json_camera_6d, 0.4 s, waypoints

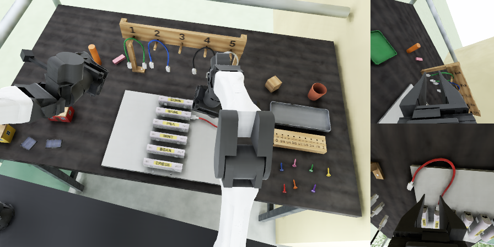R 102 -40 853, -23 26 94, -23 92 -31, 35. L -302 -192 725, 12 -57 81, 48 -68 -55, 30. Camera 781, 3 -45 -89
{"right": {"position": [0.102, -0.040, 0.853], "rotation": [0.944, 0.290, 0.155, -0.232, 0.921, -0.313], "gripper": 0.035}, "left": {"position": [-0.302, -0.192, 0.725], "rotation": [-0.867, -0.461, -0.188, 0.482, -0.682, -0.550], "gripper": 0.030}}

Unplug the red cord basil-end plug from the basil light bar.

{"right": {"position": [0.052, -0.029, 0.853], "rotation": [0.889, 0.319, 0.330, -0.158, 0.888, -0.432], "gripper": 0.035}, "left": {"position": [-0.302, -0.192, 0.725], "rotation": [-0.867, -0.461, -0.188, 0.482, -0.681, -0.551], "gripper": 0.030}}
